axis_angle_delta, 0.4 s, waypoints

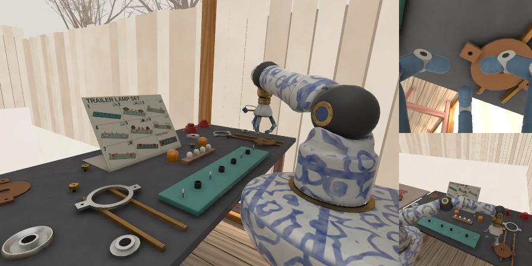R 384 -548 74, 0 0 -100, -5 -100 0, 39, tips 0 -29 132, 23 13 132, -23 13 132. Base. Camera 66 508 319, 53 -81 -23, -83 -55 3

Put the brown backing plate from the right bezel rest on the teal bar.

position: 0.2 -0.4 -6.1; rotation: -0.79 -0.62 0.01 0.5; gripper: 4.3; thumb: 0.0 -0.1 0.0; index: 0.2 0.1 0.1; middle: -0.2 0.1 0.1
